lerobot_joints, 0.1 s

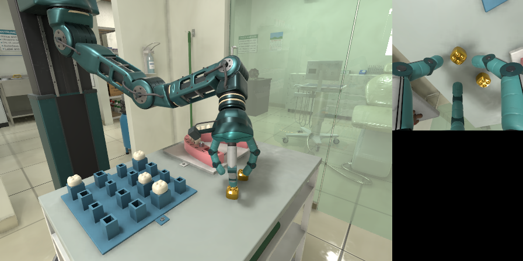R joints -10 56 54 -37 -93 -113, 675 42 60, 6 3 -100, -44 90 0, 52, tips 0 -34 152, 29 17 152, -30 17 153. Torso joints 605. Base. Camera 875 -359 321, -58 75 -32, 79 61 -2
{"j1.pos": -10.2, "j2.pos": 55.9, "j3.pos": 54.4, "j4.pos": -37.4, "j5.pos": -93.3, "j6.pos": -112.6, "grip.pos": 35, "thumb_x.pos": 0.0, "thumb_y.pos": -34.4, "thumb_z.pos": 152.3, "index_x.pos": 29.4, "index_y.pos": 17.0, "index_z.pos": 152.4, "middle_x.pos": -29.7, "middle_y.pos": 17.1, "middle_z.pos": 152.5, "t1.pos": 605.3, "forward.pos": 0.0, "left.pos": 0.0, "turn_left.pos": 0.0}

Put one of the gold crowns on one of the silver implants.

{"j1.pos": -10.2, "j2.pos": 56.4, "j3.pos": 55.2, "j4.pos": -37.5, "j5.pos": -94.2, "j6.pos": -113.4, "grip.pos": 35, "thumb_x.pos": 0.0, "thumb_y.pos": -33.6, "thumb_z.pos": 152.2, "index_x.pos": 29.6, "index_y.pos": 16.8, "index_z.pos": 152.4, "middle_x.pos": -29.3, "middle_y.pos": 17.5, "middle_z.pos": 152.5, "t1.pos": 584.4, "forward.pos": 0.0, "left.pos": 0.0, "turn_left.pos": 0.0}
